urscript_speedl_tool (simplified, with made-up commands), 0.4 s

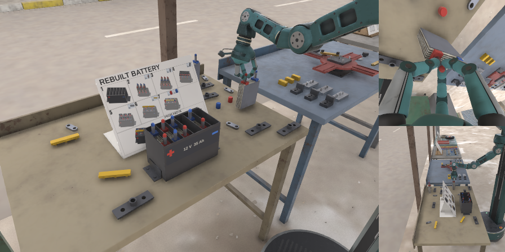R 254 488 1093, 27 94 23, 70 -35 62, 5, tips 0 -14 151, 7 4 152, -9 5 152. Base. Camera 664, 0 57 82, 100 -1 0

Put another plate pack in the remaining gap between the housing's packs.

speedl(in_tool([-0.021, 0.120, -0.135, -0.01, -0.21, 0.58]), a=5)
rq_move(182)
set_thumb([0.000, 0.000, 0.000])
set_index([0.000, 0.000, 0.000])
set_middle([0.004, 0.001, -0.004])
set_base([0.000, 0.000, 0.000])
